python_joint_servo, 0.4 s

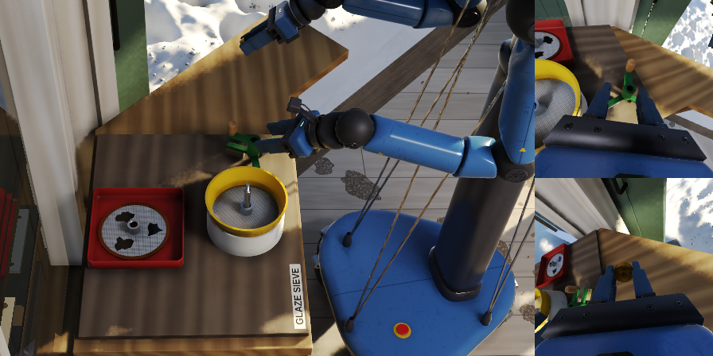R joints 6 -24 130 1 -55 -162, 456 -251 163, 78 -7 -62, -28 -93 -26, 31. L joints -20 -14 115 22 -50 155, 465 6 127, 61 -53 -58, -64 -77 3, 46. Torso joints 769. Camera 831 1218 1507, -19 -61 -77, -97 23 6
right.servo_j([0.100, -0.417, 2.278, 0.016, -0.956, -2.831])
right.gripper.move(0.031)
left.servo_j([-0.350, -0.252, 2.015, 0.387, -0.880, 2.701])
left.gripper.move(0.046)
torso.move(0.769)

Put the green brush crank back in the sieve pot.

right.gripper.move(0.000)
left.servo_j([-0.404, -0.242, 1.967, 0.372, -0.840, 2.687])
